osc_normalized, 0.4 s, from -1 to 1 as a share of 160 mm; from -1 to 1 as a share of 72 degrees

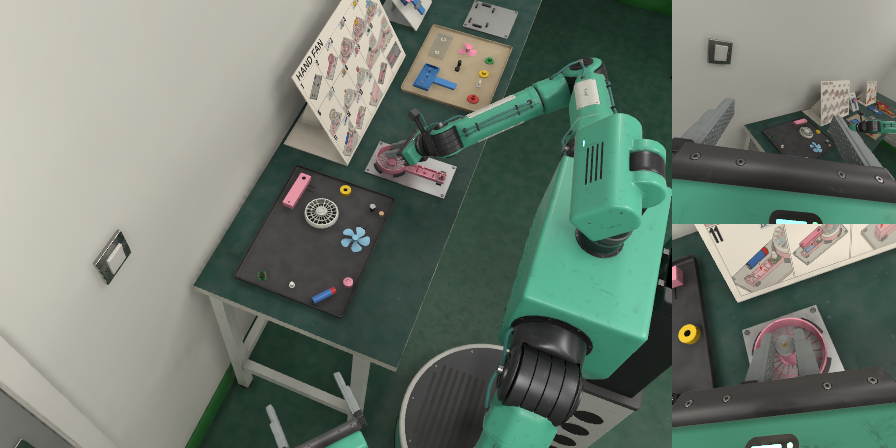R 544 -450 65, 70 -14 -70, -19 -98 0, 23. L 417 417 476, 73 -68 -7, -67 -73 13, 110. Base. Camera 252 718 1526, 20 -50 -84, -92 -38 1

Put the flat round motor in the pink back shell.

[-0.016, -0.010, -0.089, 0.000, 0.000, 0.000, 1.00, 0.002, -0.002, 0.000, 0.000, 0.000, 0.000, -1.00, 0.000, 0.000, 0.000]
